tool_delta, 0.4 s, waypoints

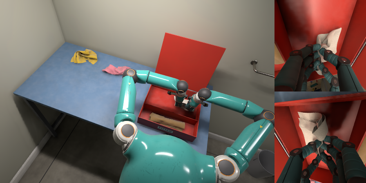R 421 964 636, -5 95 30, -33 27 -91, 0, tips 0 -6 144, 12 13 144, -12 7 147. L 364 963 656, 23 95 19, 33 -26 91, 0, tips 0 6 145, 12 -7 146, -12 -6 147. Base. Camera 1053, 6 79 61, 100 -7 0

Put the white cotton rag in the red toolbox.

R504521527499500500500t500512494i500495498m500486493 L504479526501500500501t500487493i500510496m500514494 B500500500
